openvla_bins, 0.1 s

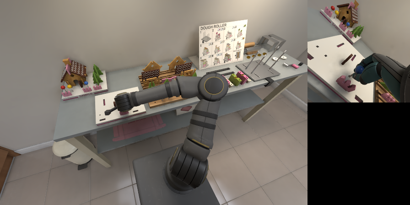R -170 20 679, -7 55 83, -30 -81 51, 2, tips 13 34 103, 18 49 105, 3 47 104. Base. Head -18 52. Camera 1471, 0 -62 -79

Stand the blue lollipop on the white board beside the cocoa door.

128 128 129 128 128 128 1 128 128 128 128 128 128 128 128 128 128 128 128 128 128
